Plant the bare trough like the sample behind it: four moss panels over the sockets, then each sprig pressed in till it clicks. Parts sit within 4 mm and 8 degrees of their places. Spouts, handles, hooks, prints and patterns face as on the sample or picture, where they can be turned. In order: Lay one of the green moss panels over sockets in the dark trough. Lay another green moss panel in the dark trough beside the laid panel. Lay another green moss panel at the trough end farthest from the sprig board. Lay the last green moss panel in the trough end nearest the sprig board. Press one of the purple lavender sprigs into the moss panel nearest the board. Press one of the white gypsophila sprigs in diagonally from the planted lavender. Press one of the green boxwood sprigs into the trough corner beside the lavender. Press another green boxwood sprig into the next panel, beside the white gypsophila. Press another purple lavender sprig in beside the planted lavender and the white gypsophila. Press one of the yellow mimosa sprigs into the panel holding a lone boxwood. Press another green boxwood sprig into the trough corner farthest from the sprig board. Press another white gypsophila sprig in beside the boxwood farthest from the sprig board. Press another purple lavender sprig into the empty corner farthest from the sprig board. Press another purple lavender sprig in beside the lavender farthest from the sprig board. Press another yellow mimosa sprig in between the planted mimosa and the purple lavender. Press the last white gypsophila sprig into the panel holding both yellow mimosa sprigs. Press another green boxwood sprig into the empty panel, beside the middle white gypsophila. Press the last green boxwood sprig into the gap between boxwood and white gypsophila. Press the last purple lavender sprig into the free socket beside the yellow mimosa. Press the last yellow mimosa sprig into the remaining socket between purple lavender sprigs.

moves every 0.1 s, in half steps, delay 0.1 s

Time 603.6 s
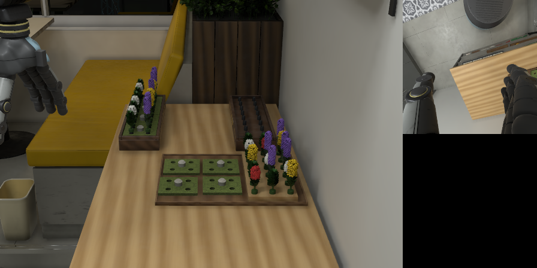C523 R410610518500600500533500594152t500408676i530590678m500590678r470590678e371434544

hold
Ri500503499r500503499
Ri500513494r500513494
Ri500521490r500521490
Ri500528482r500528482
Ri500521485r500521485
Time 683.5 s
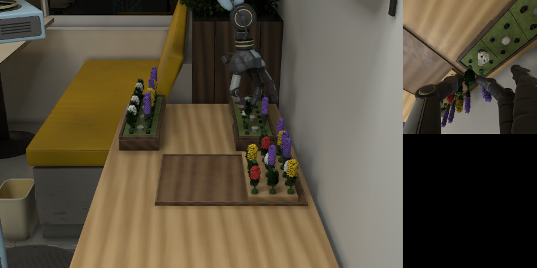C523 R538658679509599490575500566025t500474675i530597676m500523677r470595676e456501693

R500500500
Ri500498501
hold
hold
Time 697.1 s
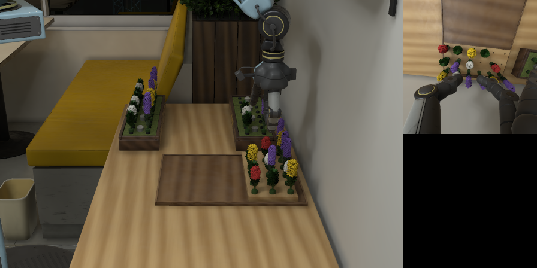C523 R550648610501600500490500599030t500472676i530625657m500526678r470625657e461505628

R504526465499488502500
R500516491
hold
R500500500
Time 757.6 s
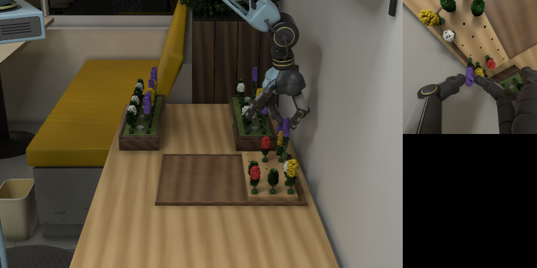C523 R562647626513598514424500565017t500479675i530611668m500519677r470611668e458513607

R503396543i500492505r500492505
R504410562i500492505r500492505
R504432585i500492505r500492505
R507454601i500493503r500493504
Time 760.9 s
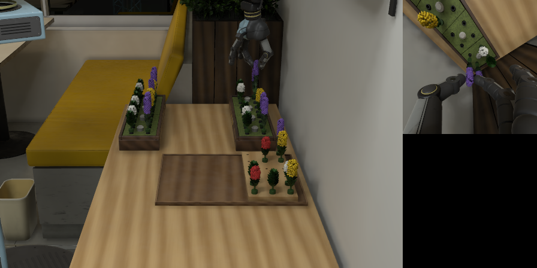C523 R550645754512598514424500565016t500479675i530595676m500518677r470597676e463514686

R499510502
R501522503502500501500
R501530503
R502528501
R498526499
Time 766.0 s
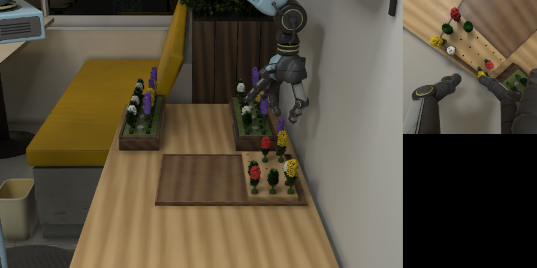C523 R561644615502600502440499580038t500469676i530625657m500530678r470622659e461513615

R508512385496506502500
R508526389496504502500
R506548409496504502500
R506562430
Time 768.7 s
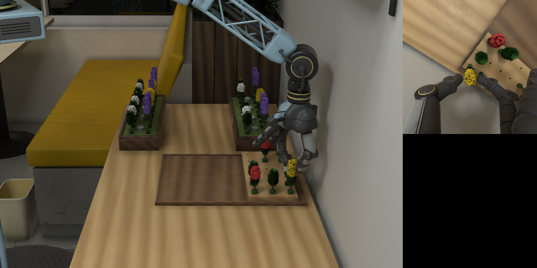C523 R563667588500600500444500583030t500472676i530624658m500526678r470624657e464542607

R498440503t500510497i500492506m500486496r500492506
R495418509i500492506r500492506
R483410530502498501500i500492506r500492506
R471416555502496501500i500492505r500492505
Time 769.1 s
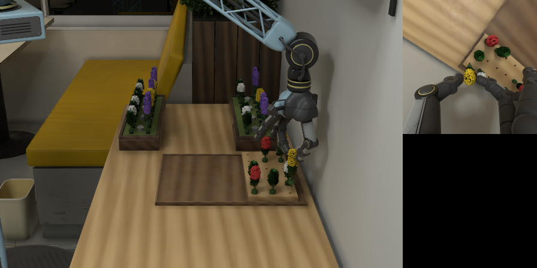C523 R563658589500600499444500583026t500474675i530615665m500523677r470614665e462533606

R463432578500494500500i500492505r500492505
R458446594499494502500i500492505r500492505
R458462602501492503500t500509498i500492505m500488496r500492505
R461470604501492503500i500493504r500492504
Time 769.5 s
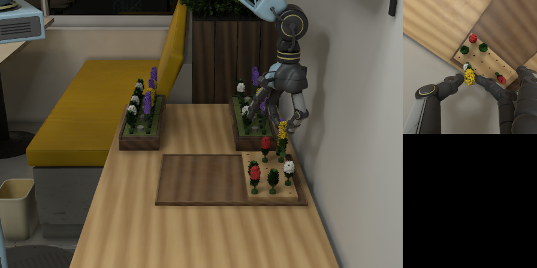C523 R555642606500600499441501580024t500475675i530605672m500522677r470604672e458508612

R463476605502492501500
R468476608502494501500
R472478610502494501500i500498501m500487496r500497501
R476478611499492502500
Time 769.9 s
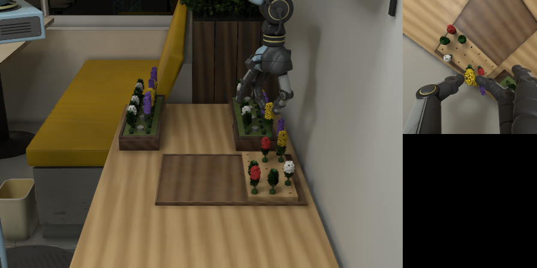C523 R548637627500600500437500577023t500476675i530599675m500522677r470597675e456496622

R482478612499492502500
R487476612502492501500
R491478612502492501500
R495478610500492500500
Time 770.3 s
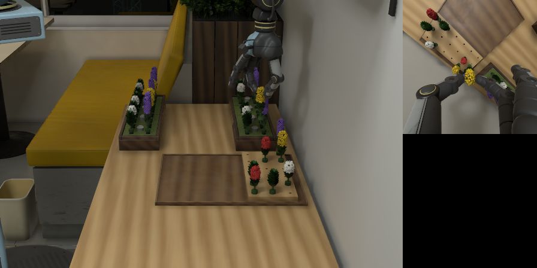C523 R545633649500600500433500574023t500476675i530598675m500522677r470595676e456491633

R500478613500494500500
R505478613502494501500
R510478612502492501500
R515480610500492500500
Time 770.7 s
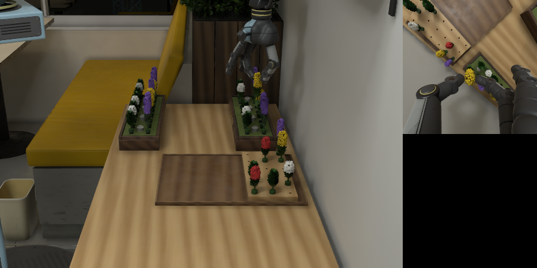C523 R545629672500600500429500571023t500476675i530598675m500522677r470595676e457490645

R518482614500492500500
R522488611500494500500
R523500601500494500500
R523512585500494500500
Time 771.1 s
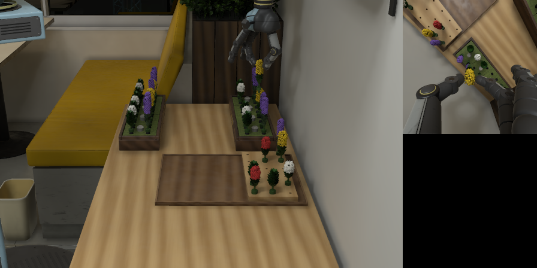C523 R549626694499600500426500567023t500476675i530598675m500522677r470595676e459494657

R516536557
R509558528
R502580508
R500586500
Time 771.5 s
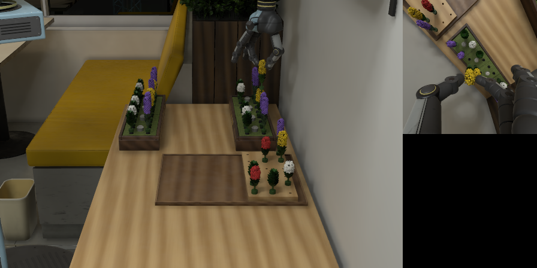C523 R551634704499600500424500565023t500476675i530598675m500522677r470595676e463504663

R497572501
R500546500
R500520500
hold
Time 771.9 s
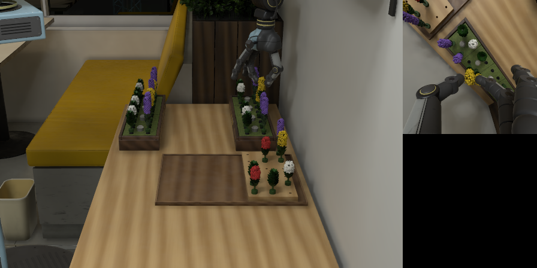C523 R551647704499600500424499565023t500476675i530598675m500522677r470595676e466511664

hold
hold
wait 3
R500512500
R502524501
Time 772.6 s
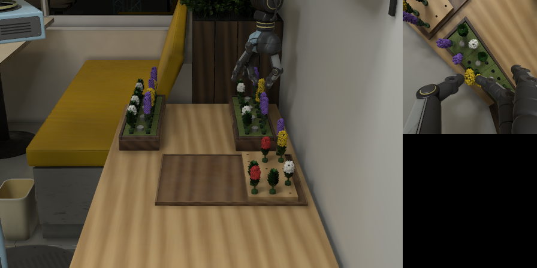C523 R551647704499600500424500565023t500476675i530598675m500522677r470595676e466511664

R499542502
R499546502
R498540499
R503526499
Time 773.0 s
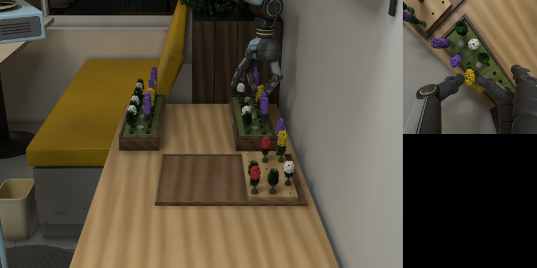C523 R551654704499600500424499565023t500476675i530598675m500522677r470595676e467516665

R500518500
R500516500
R500512500
R498512499
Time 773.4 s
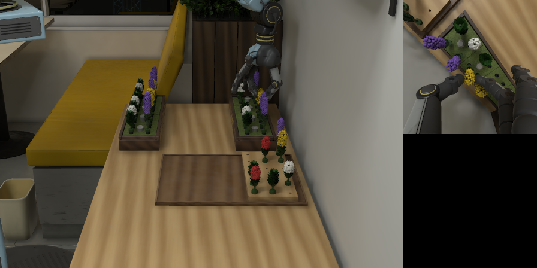C523 R551659704499600500424500565023t500476675i530598675m500522677r470595676e468519665

R498512499
R498514499
hold
hold
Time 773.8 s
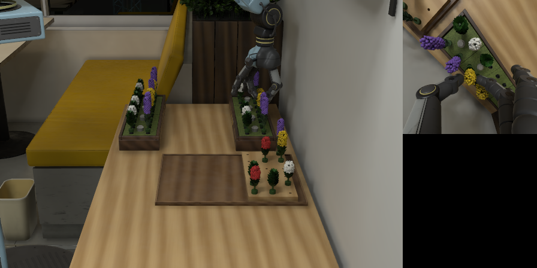C523 R552660704500600500424500565025t500475675i530598675m500524677r470595676e469520665

R498502499
R498494499
R498494499
hold
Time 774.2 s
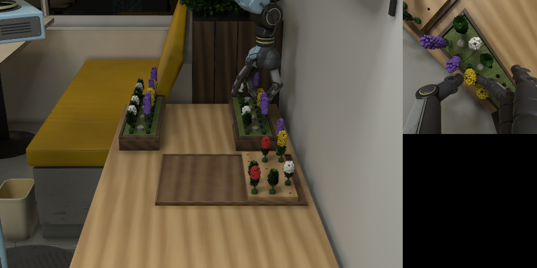C523 R552660705499600500424500565027t500474676i530598675m500525678r470595676e468520665

hold
R498498499t500505499m500492498
Rt500501500m500499500
Rt500499500m500501500
R498498499
R498486499t500499499m500501499
R499470497
R500442491t500496500m500504500
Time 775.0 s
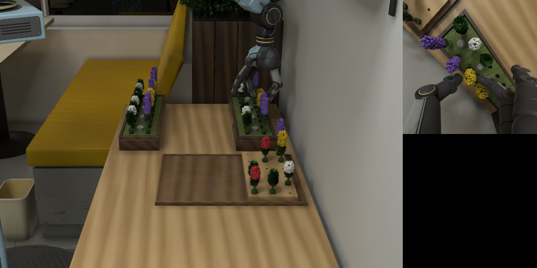C523 R551658704499600500424500565032t500471676i530598675m500527678r470595676e468518665

R502428476500502500500t500496500i500502499m500503500r500502499
R506432446500506500500i500514492r500515492
R509452415500510500500t500498500i500516490r500517491
R513476392500512500500i500515490r500516490
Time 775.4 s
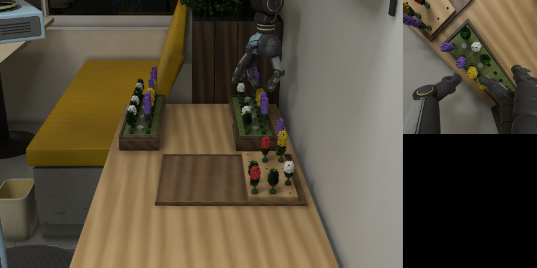C523 R552647700500600500425500566038t500468676i530601674m500530678r470598674e466510661

R513496385500512500500i500513491r500515489
R512510382500512500500i500512491r500513490
R512514382500514500500i500509493r500509493
R512516382500514500500i500505495r500506496
